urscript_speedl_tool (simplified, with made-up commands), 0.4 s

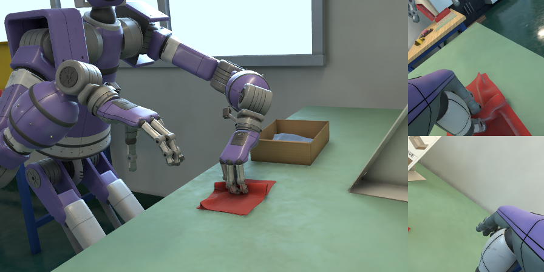R -116 266 810, 23 96 -13, 83 -26 -50, 96, tips 15 -12 123, 21 104 125, 4 106 126, -13 107 122. L 42 409 997, 0 100 -1, 52 1 86, 0, tips 15 -36 125, 22 -51 126, 6 -51 125, -13 -47 122. Base. Camera 1228, -2 27 96, 100 8 0

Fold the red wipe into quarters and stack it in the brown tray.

right: speedl(in_tool([0.000, 0.000, 0.000, 0.00, 0.00, 0.00]), a=5)
right: rq_move(0)
right: set_thumb([0.000, 0.000, 0.000])
right: set_index([0.000, 0.000, 0.000])
right: set_middle([0.000, 0.000, 0.000])
right: set_ring([0.000, 0.000, 0.000])
left: speedl(in_tool([0.001, -0.002, -0.076, 0.00, 0.00, 0.00]), a=5)
left: rq_move(255)
left: set_thumb([0.000, 0.000, 0.000])
left: set_index([0.000, 0.000, 0.000])
left: set_middle([0.000, 0.000, 0.000])
left: set_ring([0.000, 0.000, 0.000])
set_base([0.000, 0.000, 0.000])
